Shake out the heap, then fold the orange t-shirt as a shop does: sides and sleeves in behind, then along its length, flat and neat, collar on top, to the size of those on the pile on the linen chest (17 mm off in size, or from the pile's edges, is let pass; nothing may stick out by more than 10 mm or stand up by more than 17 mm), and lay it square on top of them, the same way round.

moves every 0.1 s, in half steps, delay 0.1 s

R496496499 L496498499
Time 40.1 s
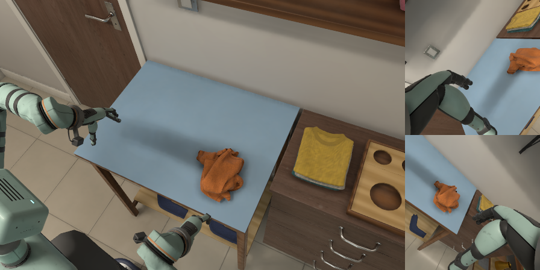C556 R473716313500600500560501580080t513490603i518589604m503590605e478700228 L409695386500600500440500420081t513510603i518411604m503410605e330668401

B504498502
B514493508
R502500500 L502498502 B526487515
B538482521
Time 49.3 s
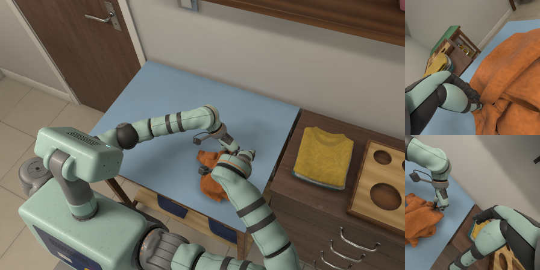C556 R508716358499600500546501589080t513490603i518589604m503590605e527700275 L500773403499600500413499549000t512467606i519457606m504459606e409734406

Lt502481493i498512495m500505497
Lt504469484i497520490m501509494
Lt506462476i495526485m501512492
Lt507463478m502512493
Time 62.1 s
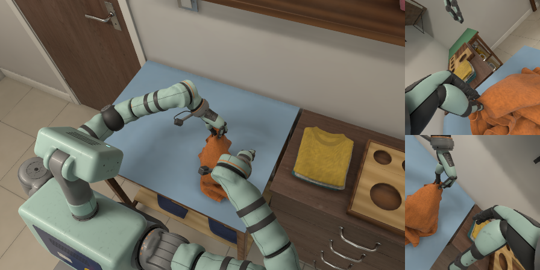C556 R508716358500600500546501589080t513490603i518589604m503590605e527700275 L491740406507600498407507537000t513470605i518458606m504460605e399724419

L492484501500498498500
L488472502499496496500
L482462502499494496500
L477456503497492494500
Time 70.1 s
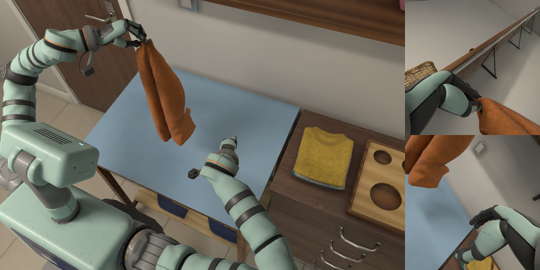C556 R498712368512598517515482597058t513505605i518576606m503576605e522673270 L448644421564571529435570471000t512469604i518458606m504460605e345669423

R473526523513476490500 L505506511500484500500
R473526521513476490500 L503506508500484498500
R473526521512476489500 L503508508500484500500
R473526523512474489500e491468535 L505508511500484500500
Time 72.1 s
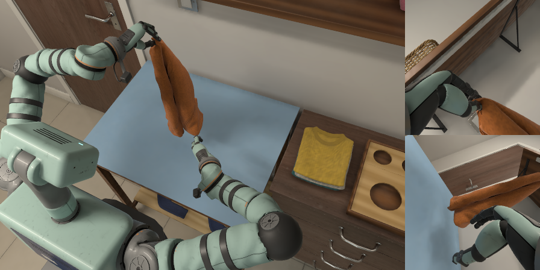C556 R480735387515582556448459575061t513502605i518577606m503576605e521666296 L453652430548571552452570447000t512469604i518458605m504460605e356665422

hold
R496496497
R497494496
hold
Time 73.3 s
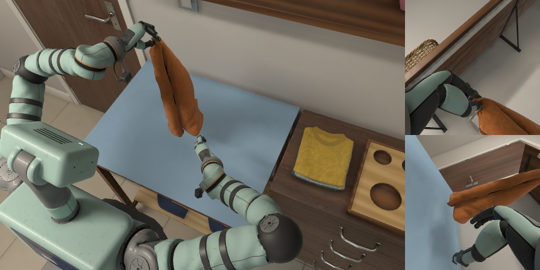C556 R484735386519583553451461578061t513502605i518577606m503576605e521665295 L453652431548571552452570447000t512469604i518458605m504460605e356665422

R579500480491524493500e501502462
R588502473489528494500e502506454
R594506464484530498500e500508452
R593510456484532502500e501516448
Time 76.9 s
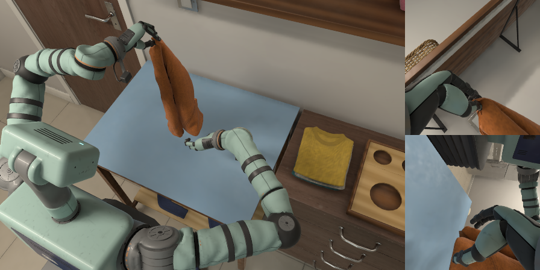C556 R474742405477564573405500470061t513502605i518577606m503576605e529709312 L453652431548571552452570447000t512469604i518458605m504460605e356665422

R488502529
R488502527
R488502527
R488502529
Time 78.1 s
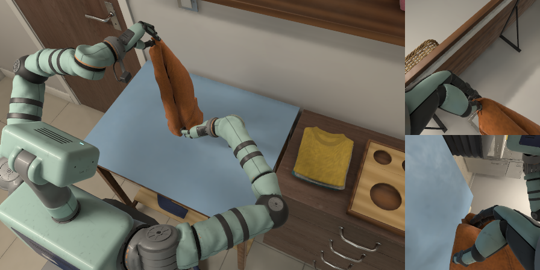C556 R470744418477564573405500470061t513502605i518577606m503576605e524713326 L453652431548571552452570447000t512469604i518458605m504460605e356665422

Rt500504500i500496500m500495500
R498496502502500498500m500495500
Rt500504500i500496500m500495500
R496496499t500504500i500496500m500495500
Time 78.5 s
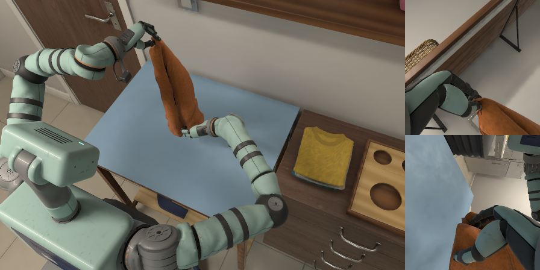C556 R470744418477564573405501470053t513506605i518573606m504571605e524713326 L453652431548571552452570447000t512469604i518458605m504460605e356665422

R496496499i500496500m500495500
R498498502t500504500i500496500m500495500
R498498502i500496500m500495500
Rt500504500i500495500m500495500
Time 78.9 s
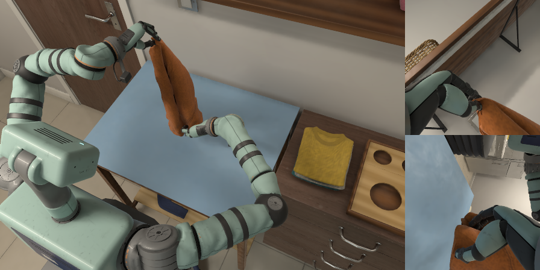C556 R470744419477564573405501470044t513510605i518568606m504565605e524714327 L453652431548571552452570447000t512469604i518458605m504460605e356665422

R498496500t500504500i500495500m500495500
R498496502t500504500i500495500m500495500
Rt500504500i500494500m500495500
R496498499t500504500i500494500m500495500
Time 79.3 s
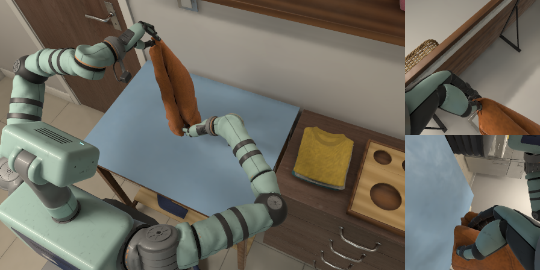C556 R470744419477564573405501470033t513514605i518562606m504559605e524714327 L453652431548571552452570447000t512469604i518458605m504460605e356665422

R496498499t500505500i500494500m500495500
R498496502t500505500i500494500m500495500
R498496502t500506500i500494500m500495500
Rt500506500i500494500m500495500
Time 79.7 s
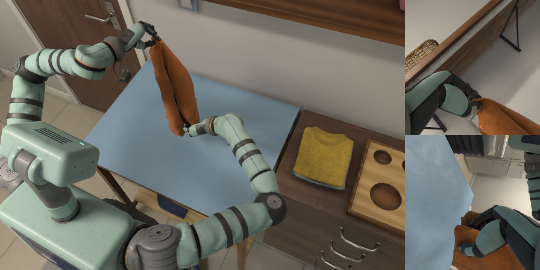C556 R469744420477564573405501470022t513519605i518555606m504553605e524714327 L453652431548571552452570447000t512469604i518458605m504460605e356665422

Rt500506500i500494500m500495500
Rt500506500i500494500m500495500
Rt500506500i500493500m500494500
Rt500506500i500493500m500494500
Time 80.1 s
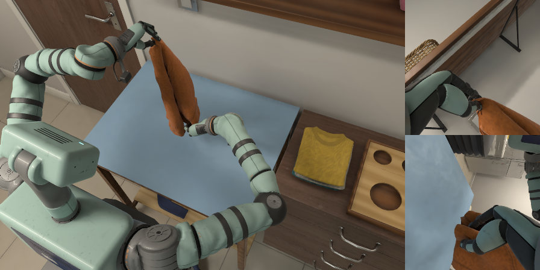C556 R469744420477564573405501470009t513526605i518548606m504547606e523714328 L453652431548571552452570447000t512469604i518458605m504460605e356665422

Rt500506500i500493499m500494500
Rt500506500i500493498m500494500
Rt500508499m500494499
Rt501513496i499492497m500495497
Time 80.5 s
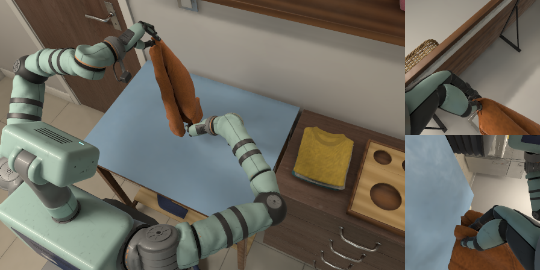C556 R469744420477564573405501470002t513528606i518543606m503542607e523714328 L453652431548571552452570447000t512469604i518458605m504460605e356665422

Rt502528489i497482492m501490494
Rt505539479i496474485m502486491
Rt505541476i495473483m501484490
Ri495474484
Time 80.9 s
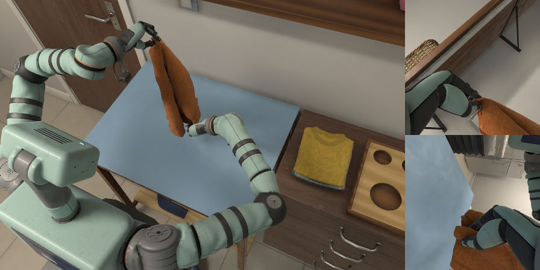C556 R469744420477564573405501470001t513529606i518542605m503543607e523714328 L453652431548571552452570447000t512469604i518458605m504460605e356665422

hold
hold
hold
hold
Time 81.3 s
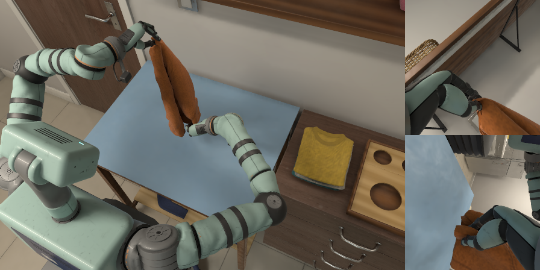C556 R469744420477564574405501470000t513530606i519542606m503543607e523714328 L453652431548571552452570447000t512469604i518458605m504460605e356665422

hold
hold
R505490493498506502500 L490502501500502502500
R514484486496510503500 L481510506498506502500
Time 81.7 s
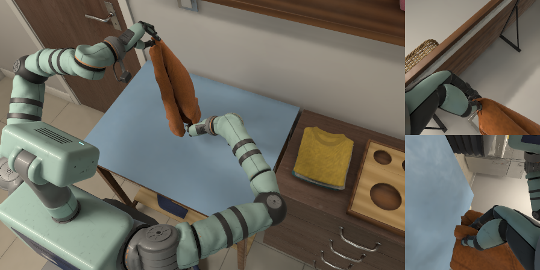C556 R470744419478564573404500472000t513530606i519542606m503543607e524713327 L452653431547571552452570448000t512469604i518458605m504460605e355666422

R521478481493512505500e513478478 L473518508497508504500
R527472477491516509500 L466524512497508504500
R531466476488518511500 L462528513495510505500
R532460474487520510500 L460534515493512505500
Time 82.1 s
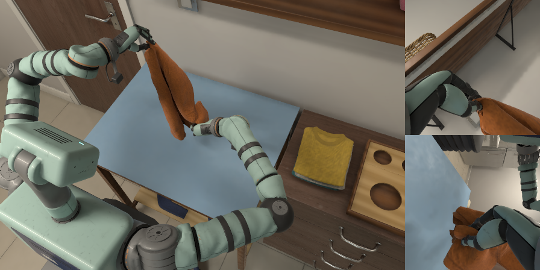C556 R475739415482567572402494482000t513530606i519542606m503543607e527709322 L447657433549573548447568449000t512469604i518458605m504460605e349669424

R532456474487522510500 L460538515495512505500
R529454478487522510500 L460540513495512507500
R525452479487522510500 L462542509493512507500
R521450481486520512500 L467544508495512507500
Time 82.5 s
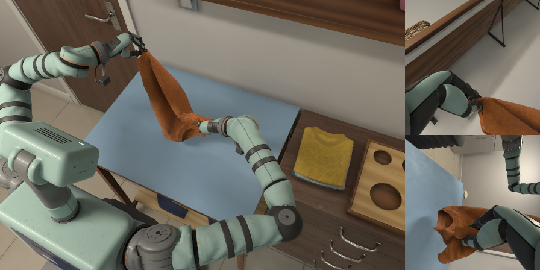C556 R483730410489574567401485500000t513530606i519542606m503543607e530702314 L438667436549578540439563452000t512469604i518458605m504460605e337675424

R518448484490520517500 L469546508495514509500
R518448486492520517500e503468476 L469548508495516509500
R516444484492518517500 L469550508495516509500
R516440484491518519500 L471552506495516509500
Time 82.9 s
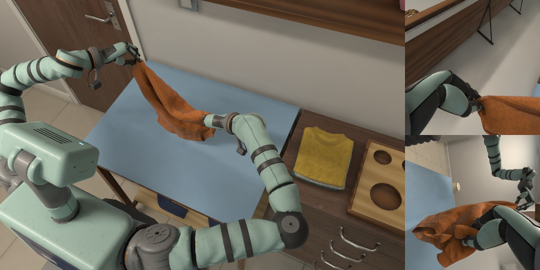C556 R488718406489578562406472518000t513530606i519542606m503543607e531692306 L431680438548583530429556458000t512469604i518458605m504460605e324683422

R514438486491520519500 L471554504495516509500
R514436488491520519500e500484484 L473558504494516511500
R512434489491518519500 L475560503494516511500
R509432491492518517500 L477560503495516509500
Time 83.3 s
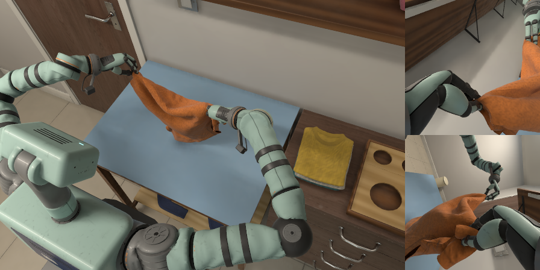C556 R490706404487580558413462532000t512530606i519542606m503543607e531689302 L426692439545587522421550464000t512469604i518458605m504460605e317686419

R505434491492518515500 L480554501495516507500
R501444492492516515500 L482550500495514507500
R501454494494512511500 L486540498497510508500e491506495
R501464496497508508500 L490530499497508506500
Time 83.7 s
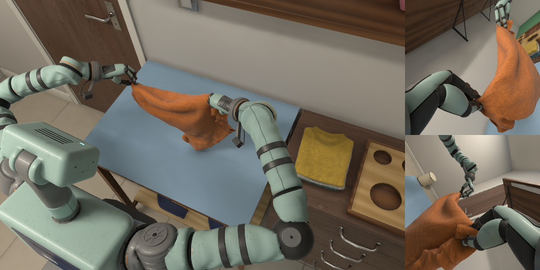C556 R492692402484582555424455546000t512530606i519542606m503543607e530682299 L421705440541590514415544472000t512469605i518458605m504460605e312691417

R500480498499504504500 L494514497
L498504498
hold
R498496498
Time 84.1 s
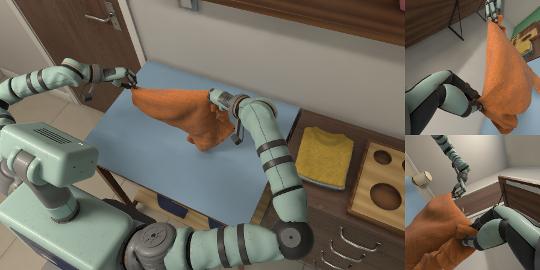C556 R492690402484582555426453548000t512530606i519542606m503543607e530681299 L421707439541591512414543473000t512469605i518458605m504460605e311691416

hold
hold
hold
hold
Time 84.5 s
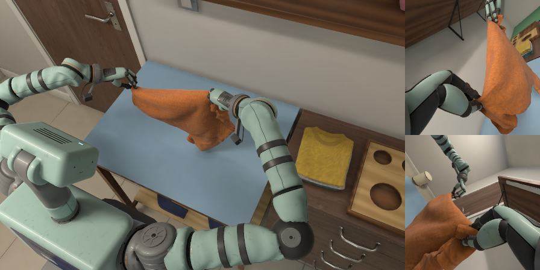C556 R492690402484582555426453548000t512530606i519542606m503543607e530681299 L421707439541591512414542473000t512469605i518458605m504460605e311691416

hold
hold
hold
hold
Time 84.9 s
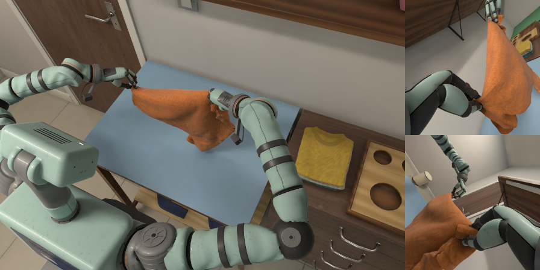C556 R492690402484582555426453548000t512530606i519542606m503543607e530681299 L421707439541591512414542473000t512469605i518458605m504460605e311691416

R496490499502504502500 L494496497t505467483i497521489m501509494
R494482503501510506500 L490496497500502500500t502489495i499501498m500492499
R489476505501514506500 L486494496500504500500t501516501i500475502m500473502
R487472504503516506500 L484492498t501527500i500472500m500472501
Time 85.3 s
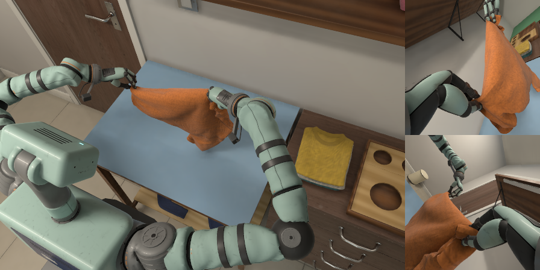C556 R491687403485581556430451552000t512530606i519542606m503543607e529679299 L419707439541591512413542474006t512469604i518452606m503450606e310691415

R485468506503520508500 L482492496500504498500t501531500i499475499m501478500
R483464510503524510500 L481492493500506498500t500517499i499485498m501487498
R481460510502526512500 L478492495502506498500t500506500i500493499
R481460510504526513500 L480492495502506498500i500498500
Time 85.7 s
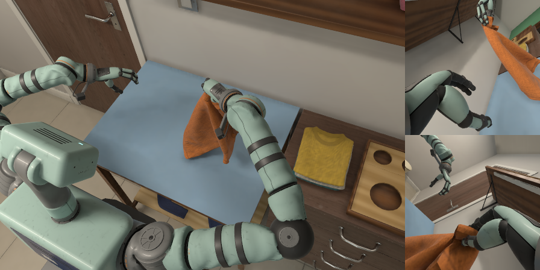C556 R488681405488580559442446561000t512530606i519542606m503543607e528675298 L416706439542590511413543477057t513496604i517427606m503428606e307690413

R481460510504526513500 L483492494500506498500t500499500m500499500
R483460510504528513500 L485492492
R483462508504528513500 L485494490500504498500
R483464508504528513500 L487496490500506498500
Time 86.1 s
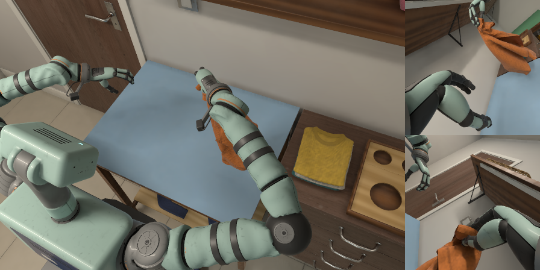C556 R484672408494577564464439570000t512530606i519542605m503543607e526667299 L412705437544589510413545481057t513496605i518426606m504426605e303688410

R483466508504528513500e489476521 L489496490500506500500
R483466508505528511500 L489496488500506500500
R483466508505530507500 L492498487500506498500
R483466508507530505500 L494498487500506498500
